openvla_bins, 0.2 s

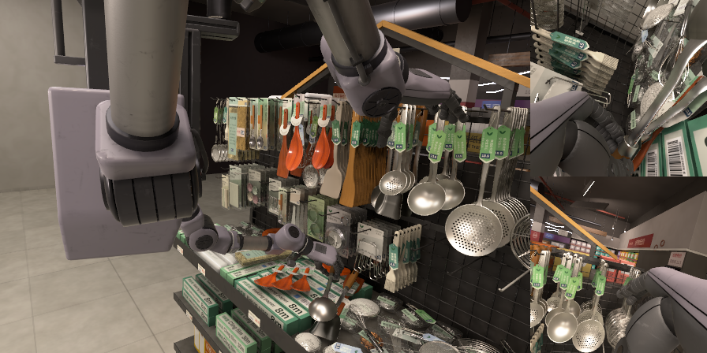R 254 -88 581, 28 66 70, 88 -47 9, 96, tips 15 -12 123, 26 105 124, 5 106 125, -16 106 122, -40 102 103. L 242 352 1210, 36 76 54, -90 13 43, 14, tips 15 -32 124, 22 -60 125, 5 -61 125, -12 -55 122, -30 -56 109. Base. Camera 709, 5 -98 -21

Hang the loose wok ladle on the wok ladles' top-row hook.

128 128 128 128 128 128 255 128 128 128 128 128 128 128 128 128 128 128 128 128 128 128 116 120 111 136 135 129 0 128 128 128 128 128 128 128 128 128 128 128 128 128 128 128 128 128 128
